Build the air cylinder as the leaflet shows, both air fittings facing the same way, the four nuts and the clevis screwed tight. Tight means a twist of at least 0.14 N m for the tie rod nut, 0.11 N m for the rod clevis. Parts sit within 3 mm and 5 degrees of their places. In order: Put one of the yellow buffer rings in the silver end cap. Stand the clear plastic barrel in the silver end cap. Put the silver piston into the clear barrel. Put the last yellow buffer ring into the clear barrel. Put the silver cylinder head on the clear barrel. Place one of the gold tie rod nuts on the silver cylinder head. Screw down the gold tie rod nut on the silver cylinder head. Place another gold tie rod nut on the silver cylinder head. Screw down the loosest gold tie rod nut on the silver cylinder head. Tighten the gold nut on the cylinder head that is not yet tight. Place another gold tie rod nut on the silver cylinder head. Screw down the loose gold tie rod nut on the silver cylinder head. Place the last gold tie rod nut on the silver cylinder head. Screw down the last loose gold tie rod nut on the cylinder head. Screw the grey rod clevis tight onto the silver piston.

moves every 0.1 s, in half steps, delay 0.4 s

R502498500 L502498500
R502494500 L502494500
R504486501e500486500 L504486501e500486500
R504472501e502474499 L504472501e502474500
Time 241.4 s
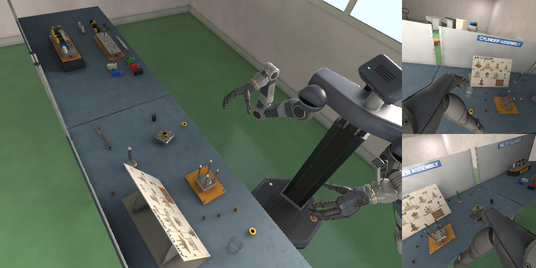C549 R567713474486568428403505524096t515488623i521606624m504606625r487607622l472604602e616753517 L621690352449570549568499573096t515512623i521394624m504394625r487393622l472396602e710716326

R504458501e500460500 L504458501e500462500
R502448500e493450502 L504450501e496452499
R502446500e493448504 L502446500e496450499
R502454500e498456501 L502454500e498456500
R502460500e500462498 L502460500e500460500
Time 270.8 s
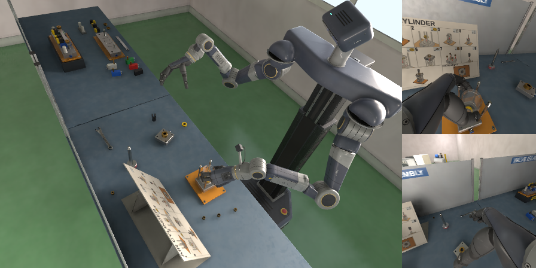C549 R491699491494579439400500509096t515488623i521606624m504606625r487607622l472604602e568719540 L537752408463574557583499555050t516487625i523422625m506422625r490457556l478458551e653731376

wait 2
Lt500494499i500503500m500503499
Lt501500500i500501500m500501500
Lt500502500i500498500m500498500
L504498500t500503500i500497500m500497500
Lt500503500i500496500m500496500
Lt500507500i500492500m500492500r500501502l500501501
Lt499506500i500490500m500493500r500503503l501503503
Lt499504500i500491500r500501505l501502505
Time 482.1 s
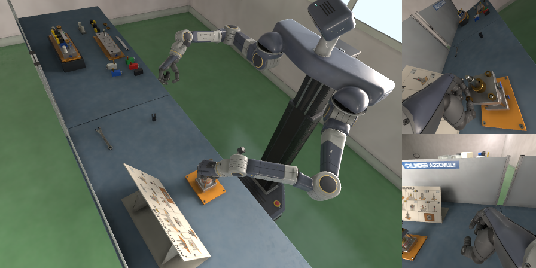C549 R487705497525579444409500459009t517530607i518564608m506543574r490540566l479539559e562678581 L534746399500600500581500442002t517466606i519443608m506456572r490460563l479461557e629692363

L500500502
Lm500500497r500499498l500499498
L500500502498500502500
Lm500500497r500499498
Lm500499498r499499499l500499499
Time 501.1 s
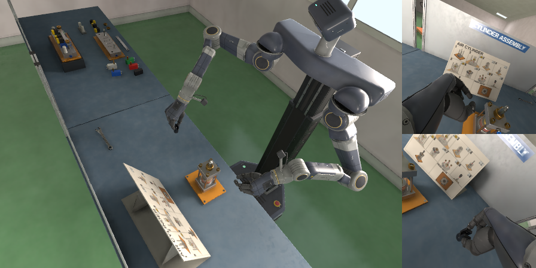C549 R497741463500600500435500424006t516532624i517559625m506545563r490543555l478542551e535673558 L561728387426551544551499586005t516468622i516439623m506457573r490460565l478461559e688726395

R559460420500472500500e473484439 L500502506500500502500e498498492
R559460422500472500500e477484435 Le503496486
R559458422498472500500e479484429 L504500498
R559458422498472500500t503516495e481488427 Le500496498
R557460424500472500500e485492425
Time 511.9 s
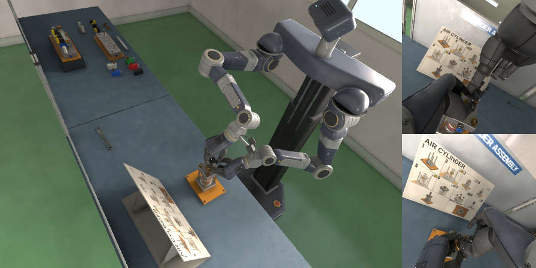C549 R538722403501600501405501468021t514522625i515571626m506543574r490541566l479539560e529659482 L538736408420542542546499589003t515466623i516442625m506455562r490457556l478458551e666741418

R488500449
R522498419e527508427
R544498444e527500437
R546498496t505506499
R518498553
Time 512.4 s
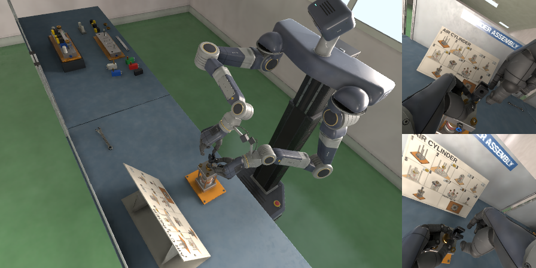C549 R533722413501600500405501468020t515523625i515571626m506543574r490541566l479539560e525658493 L538736409419542541546499589003t515466623i516442625m506455562r490457556l478458551e666741418

R480498583t500500499
R459500558e477492563
R460500504t499499500
R488498447
R522498419
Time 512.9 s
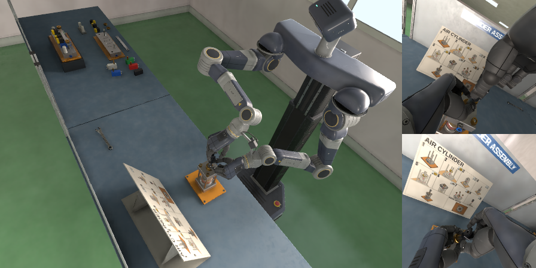C549 R539722410500600500405500468019t516524624i515573626m506543574r490541566l479539560e528659485 L538736409420542542546499589003t515466623i516442625m506455562r490457556l478458551e666741418

R544498446
R546498498t505505500e511498476
R518498555t502502500e487486533
R482498583
R459500558
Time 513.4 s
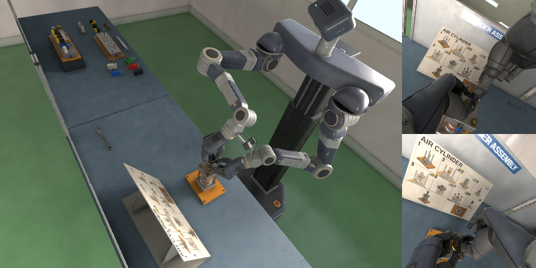C549 R536722404501600500405501468023t513520624i515571626m506543574r490541566l479539560e528659485 L538736408420542542546499589003t515466623i516442625m506455562r490457556l478458551e666741418

R458500506i500496499
R486500447e512506464
R521498419i500499500e529504423
R546498444t504502500i500501500
R546498496t505506500
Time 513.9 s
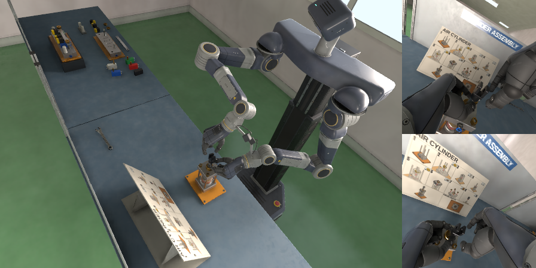C549 R534722415500600500405500468020t515523624i515571626m506543574r490541566l479539560e525658492 L538736409419542541546499589003t515466623i516442625m506455562r490457556l478458551e666741418

R518498553t501502500
R484498585e473492569
R481500565i499499500e480490557
Ri499496500 Lt506472488
R502498502
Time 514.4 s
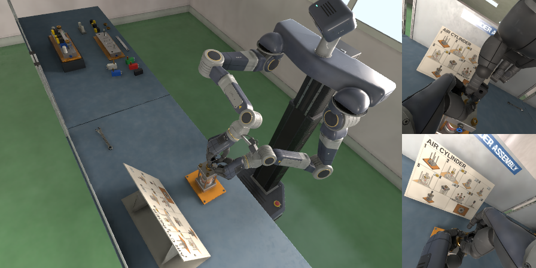C549 R541722406500600500405501468019t516523624i515571625m506543574r490541566l479539560e529659482 L538736408420542542546499589003t515466623i516442625m506455562r490457556l478458551e666741418

Ri500499500
hold
hold
R480498495
R465498480
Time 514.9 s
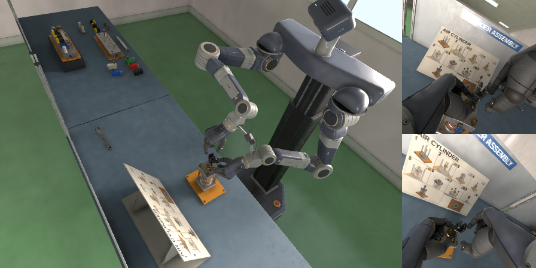C549 R538722416501600500405500468019t516523624i515571626m507543574r490541566l479539560e525658492 L538736408420542542546499589003t516466623i516442625m506455562r490457556l478458551e666741418

R486500447
R521500423e527508427
R544498446e525502441
R544498496t505506500e511500476
R518498553t501502500e487494531
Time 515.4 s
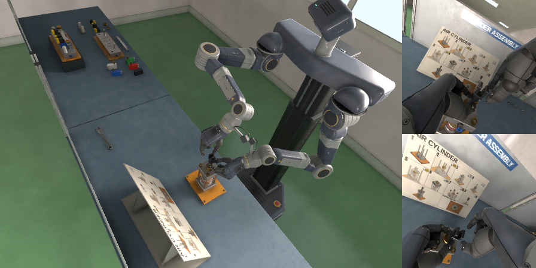C549 R533722413501600500405501468019t515523624i515571625m507543574r490541566l479539560e525658493 L538736409419542542546499589003t516466623i516442625m506455562r490457556l478458551e666741418

R482498583e473490569
R459500558t500499500
R458500506
R488498447
R523498419e529506423
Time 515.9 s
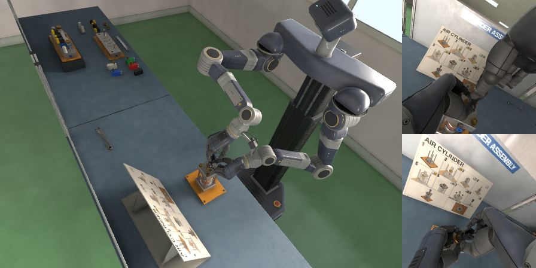C549 R539722410500600500405500468019t516523624i515572626m506543574r490541566l479539560e528658485 L538736408419542542546499589003t516466624i516442625m506455562r490457556l478458551e666741418

R546498446
R544498496t504505500
R518498553t501502500
R482498583t500501500e473490569
R460498556
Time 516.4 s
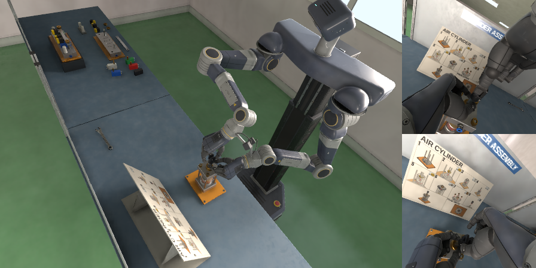C549 R536722404501600500405501468022t514520625i515571625m506543574r490541566l479539560e528659485 L538736408420542542546499589003t516466624i516442625m506455562r490457556l478458551e666741418

R458500504
R488500447
R523498419e527506427
R546498446
R544498496t506506500
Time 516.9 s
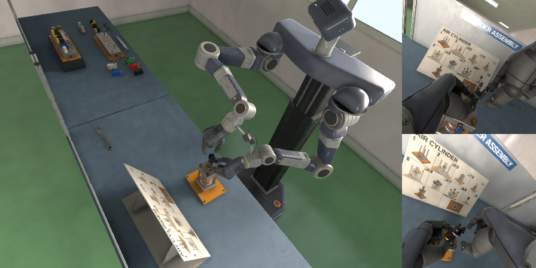C549 R534722415500600500405500468019t515523625i515571626m506543574r490541566l479539560e525658492 L538736409419542541545500589003t516466624i516442625m506455562r490457556l478458551e666741418

R518498553t501502500
R482498583e473492569
R460498556e479492559
R460500506e493502520
R488498447e512506464
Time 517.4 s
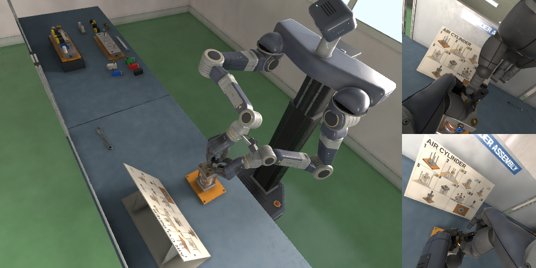C549 R541722406500600500405501468020t515523625i515571625m506543574r490541566l479539560e529659482 L538736408420542542546499589003t516466624i516442625m506455562r490457556l478458551e666741418

R520498419e527508427
R532498447e522506445
R524496495t505507499e507502484
R509500528t501502500e493496516
R494498538
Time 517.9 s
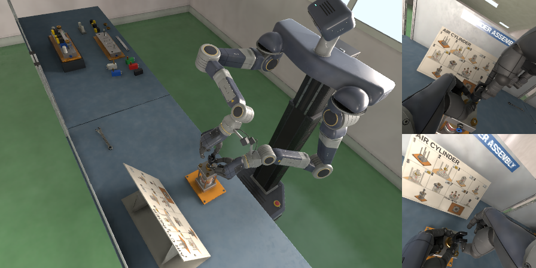C549 R534723408501600500405501468023t512519625i515571626m506543574r490541566l479539560e526658490 L538736408419542541545500589003t516466624i516442625m506455562r490457556l478458551e666741418

R493498528
hold
hold
hold
hold
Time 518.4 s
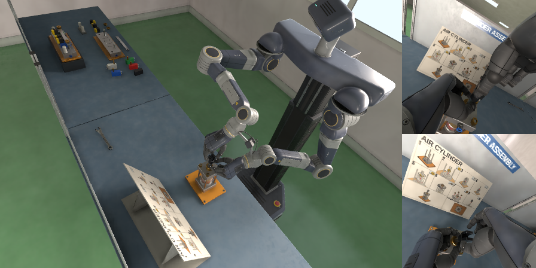C549 R537722409500600500405500468019t515523625i515571625m506543574r490541566l479539560e527658486 L538736409419542542546499589003t516466624i516442625m506455562r490457556l478458551e666741418

hold
R502500504500466500500 Lt503477491i504523489
R502500502500438500500e479500559 L504500502t501491498i501509497
R500498504498454502500 Lt500501500i500499500
R500498504498482502500 L502500502t500502500i499498500
